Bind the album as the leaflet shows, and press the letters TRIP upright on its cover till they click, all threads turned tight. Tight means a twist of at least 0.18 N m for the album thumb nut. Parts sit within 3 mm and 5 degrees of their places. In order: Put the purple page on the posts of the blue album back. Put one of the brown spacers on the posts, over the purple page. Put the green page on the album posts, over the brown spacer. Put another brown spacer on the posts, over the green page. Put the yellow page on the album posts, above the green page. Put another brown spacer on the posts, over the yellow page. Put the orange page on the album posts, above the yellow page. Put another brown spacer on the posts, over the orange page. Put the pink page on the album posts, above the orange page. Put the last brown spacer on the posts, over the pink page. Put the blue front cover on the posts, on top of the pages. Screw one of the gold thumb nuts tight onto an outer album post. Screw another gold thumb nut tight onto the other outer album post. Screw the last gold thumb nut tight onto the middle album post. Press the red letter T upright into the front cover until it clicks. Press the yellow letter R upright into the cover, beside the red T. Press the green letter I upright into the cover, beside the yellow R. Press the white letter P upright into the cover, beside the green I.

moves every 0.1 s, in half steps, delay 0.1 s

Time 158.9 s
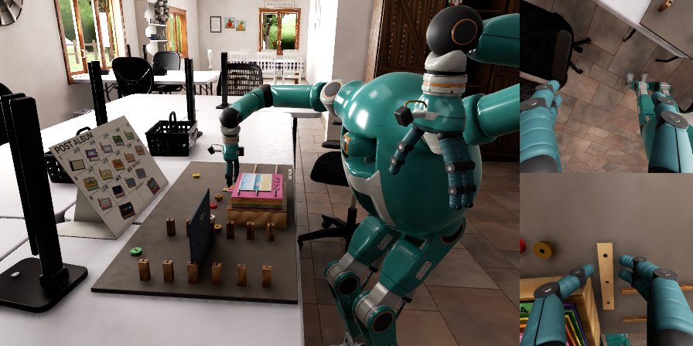C521 R475622548500600500510500599035t500473645i512526647m488525647e506554615 L570555388500600500466500594126t500575645i512426647m488426647e644509389

R500510500
R500510500
R500512500
R500512500
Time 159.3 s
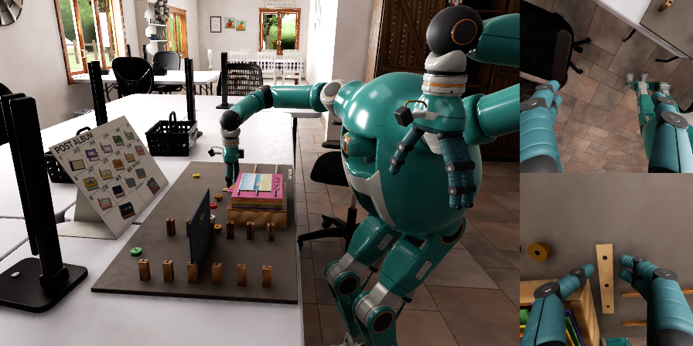C521 R475624548500600500510500599035t500473645i512526647m488525647e506555615 L570555388500600500466500594126t500575645i512426647m488426647e644509389

R500510500
R500510500
R500510500
R500500500
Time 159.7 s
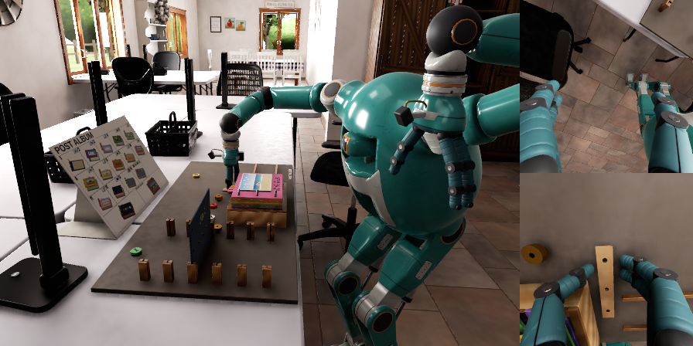C521 R475626548500600500510500599035t500473645i512526646m488525646e506556615 L570555388500600500466500594126t500575645i512426647m488426647e644509389

hold
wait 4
Ri500499500m500499500
Rt500504500i500495500m500495500
R500502500
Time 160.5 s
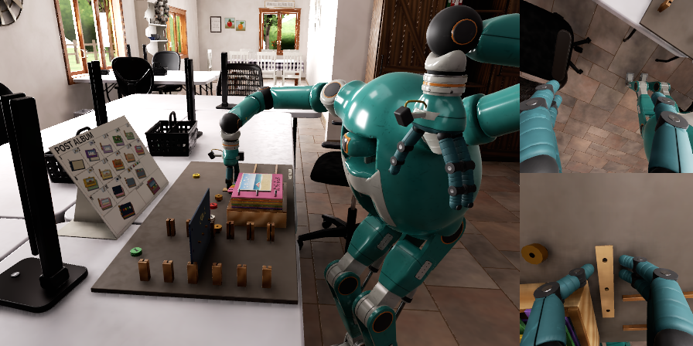C521 R475626548500600500510500599035t500474645i512525647m488525647e506556615 L570555388500600500466500594126t500575645i512426647m488426647e644509389

Rt500504500i500495500m500495500
Rt500504500i500495500m500495500
Rt500504500i500495500m500495500
Rt500504500i500494500m500495500
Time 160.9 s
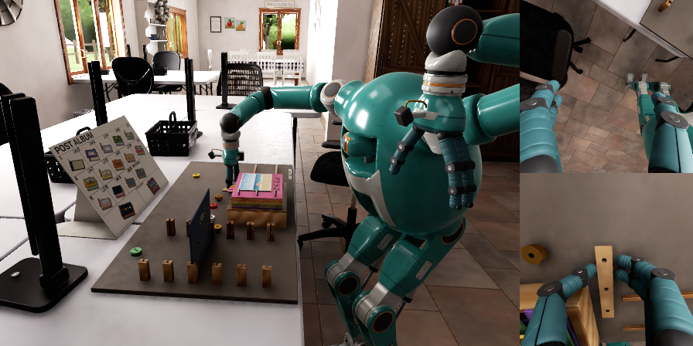C521 R475626549500600500511500599025t500479645i512523647m488519647e506556615 L570555388500600500466500594126t500575645i512426647m488426647e644509389

Rt500504500m500495500
Rt500504500i500493499m500495500
Rt500504500i500493499m500495500
Rt500499500i500493499m500500499
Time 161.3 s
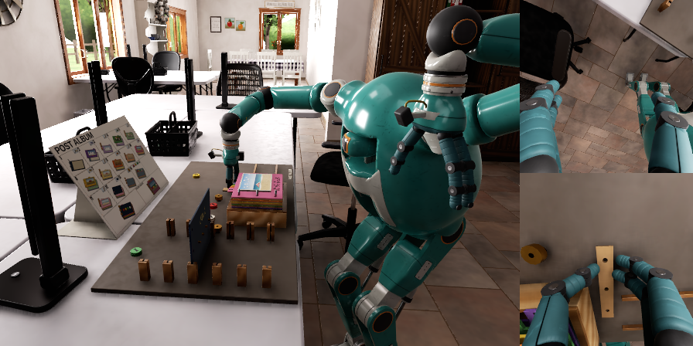C521 R475626548500600500510500599017t500483645i512519647m488515647e506556615 L570555388500600500466500594126t500575645i512426647m488426647e644509389

Ri500495500m500500499
Rt500504499i500497499m500495498
Rt500507498m500494499
hold
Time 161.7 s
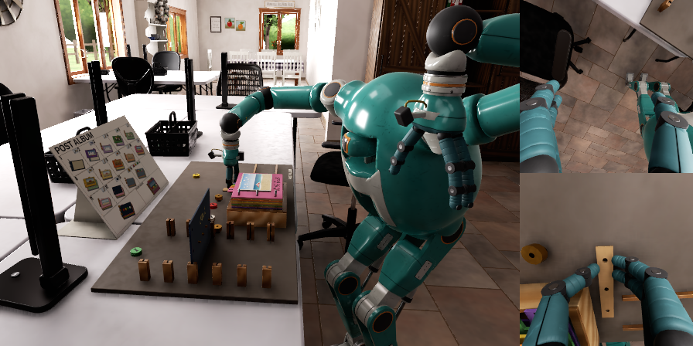C521 R475626548500600500510500599015t500483645i512516647m488515646e506556615 L570555388500600500466500594126t500575645i512426647m488426647e644509389

Ri500497499
R500504500
Ri500497499m500494498
Ri500497499
R500504498
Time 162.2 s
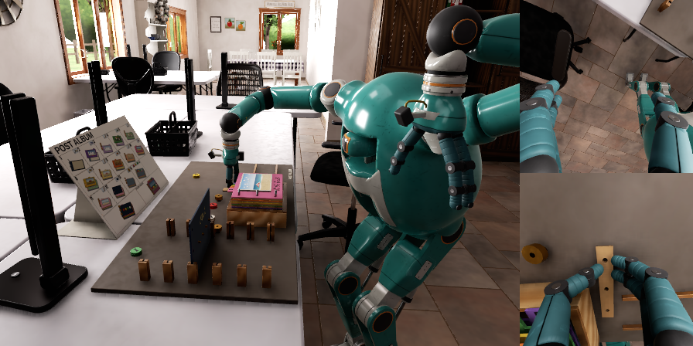C521 R475625548500600500510500599009t500487644i512514646m488513646e506556615 L570555388500600500466500594126t500575645i512426647m488426647e644509389

R500502498
R500500498
hold
R500498500t500503499i500498499m500496499
R500498500t500504499i500497499m500495499
R500496500t500505498m500495498
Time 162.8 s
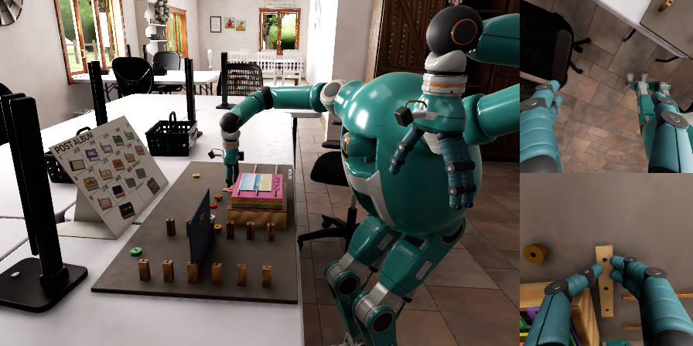C521 R475625548500600500510500599008t500487644i512512645m488512646e506556615 L570555388500600500466500594126t500575645i512426647m488426647e644509389

R500496500t500506498i500497499m500494498
R500494500t500507497i500496498
R500492500m500493497
R500482500t500508496i500495498m500492497
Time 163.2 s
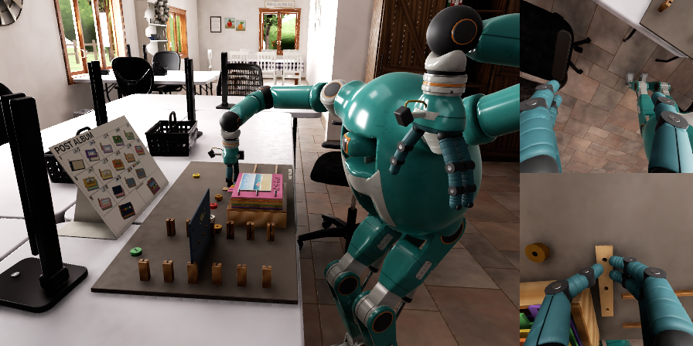C521 R475624548500600500510500599007t500487644i512512645m488511646e506555615 L570555388500600500466500594126t500575645i512426647m488426647e644509389

R500470500t500509496i500494498
R500454500t500510496m500491496
R500440500t500511495i500493497
R500430498m500490496
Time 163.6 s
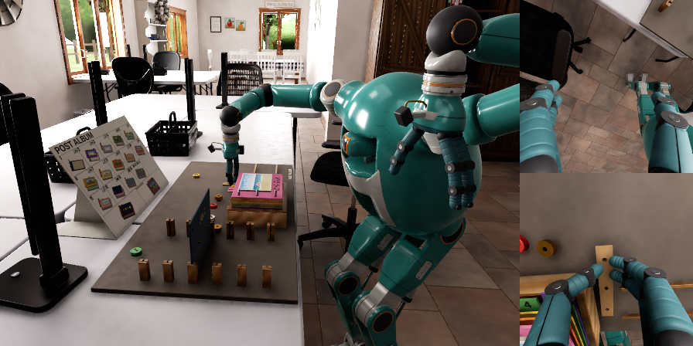C521 R475616548500600500510500599007t500487644i512512645m488511646e506551616 L570555388500600500466500594126t500575645i512426647m488426647e644509389

R502424492
R505428477
R510440455
R515458432502498500500
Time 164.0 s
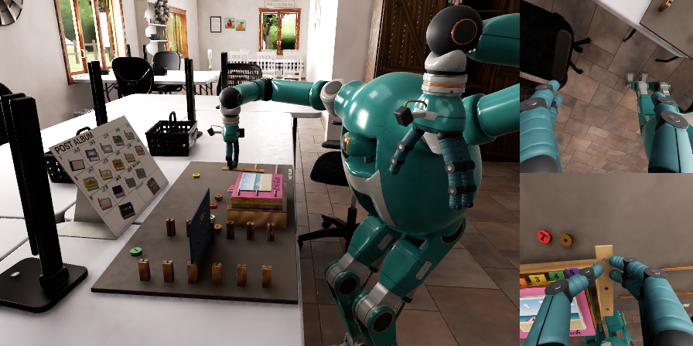C521 R476601545499600499511501599007t500487644i512512645m488511646e504547612 L570555388500600500466500594126t500575645i512426647m488426647e644509389

R518476410
R521488398500498498500
R524490393
R524490393500498500500e460504403
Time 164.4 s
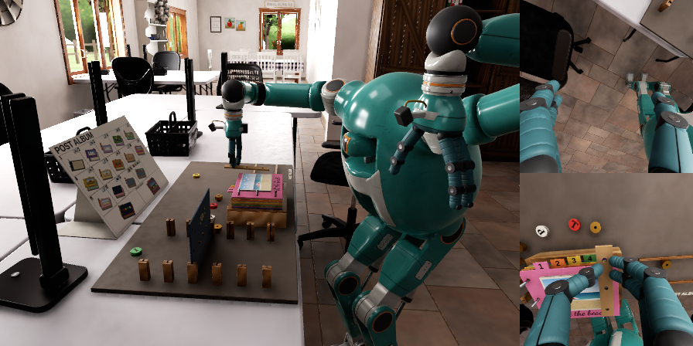C521 R480596525500600500509500600007t500487644i512512645m488511646e493552594 L570555388501600500466500594126t500575645i512426647m488426647e644509389

R524490395e467482402
R523490397500498500500e474482404
R523492399
R519498414
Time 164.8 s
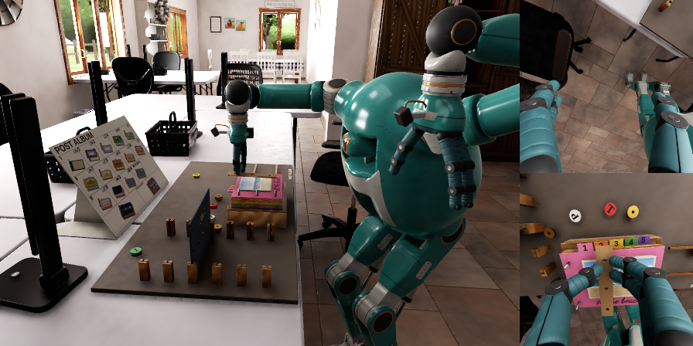C521 R485594503500600501508499600007t500487644i512512645m488511646e488549572 L570555388501600500466500594126t500575645i512426647m488426647e644509389

R515504434
R509506459
R504508480
R501506494498498500500
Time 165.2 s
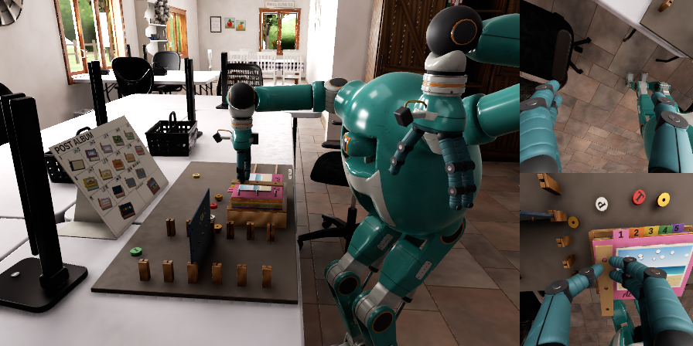C521 R488594490500600501508499600007t500487644i512512645m488511646e487550562 L570556388501600500466500594126t500575645i512426647m488426647e644509389

hold
hold
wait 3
R500502500
R498504500
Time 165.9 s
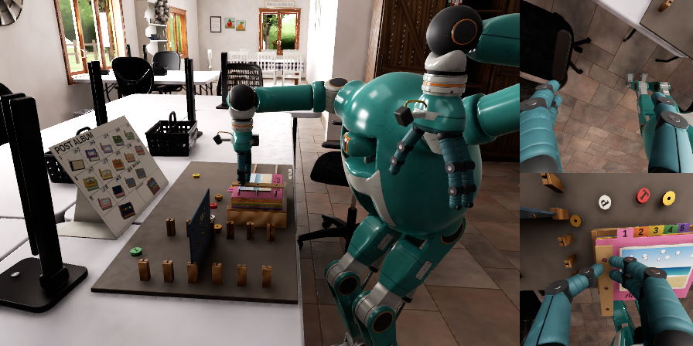C521 R488595490500600500507500600007t500487644i512512645m488511646e487551563 L570555388500600500466500594126t500575645i512426647m488426647e644509389

R498508498
R498510498
R498510498
R498510500
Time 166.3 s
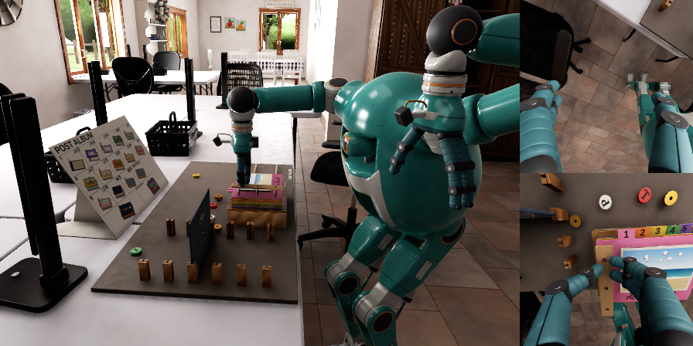C521 R487597489500600500507500600007t500487644i512512645m488511646e487552562 L570555388500600500466500594126t500575645i512426647m488426647e644509389

R500510500
R500510500
R500510500
R500510500
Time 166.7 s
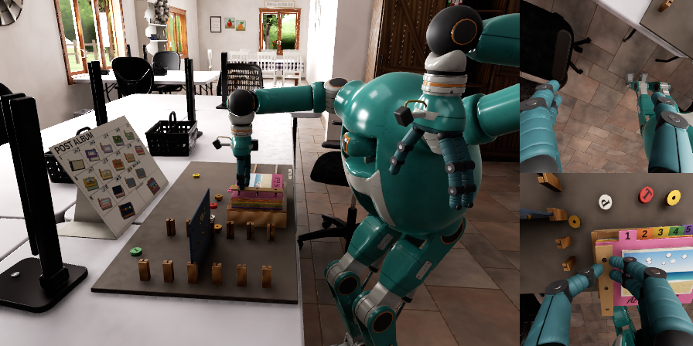C521 R487599489500600500507500600007t500487644i512512645m488511646e487553563 L570555388500600500466500594126t500575645i512426647m488426647e644509389

R500510500
R500510500
R500510500
R500510500
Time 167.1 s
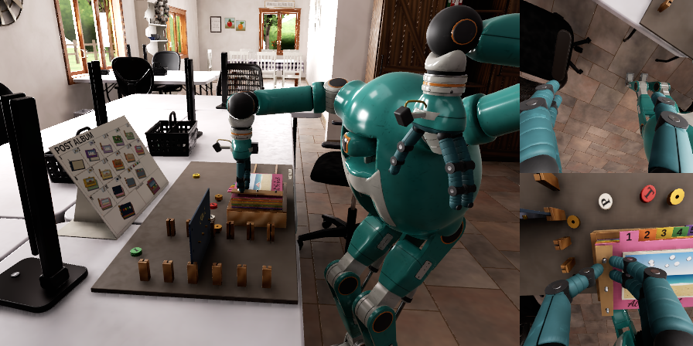C521 R487601489500600500507500600007t500487644i512512645m488511646e487554563 L570555388500600500466500594126t500575645i512426647m488426647e644509389

R500510500
R500510500
R500508500
R502506500
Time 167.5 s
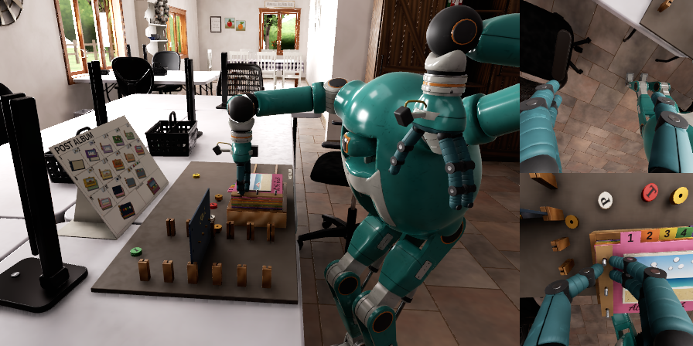C521 R487603489500600500507500600007t500487644i512512645m488511646e487555563 L570555388500600500466500594126t500575645i512426647m488426647e644509389

hold
R500500500
hold
hold
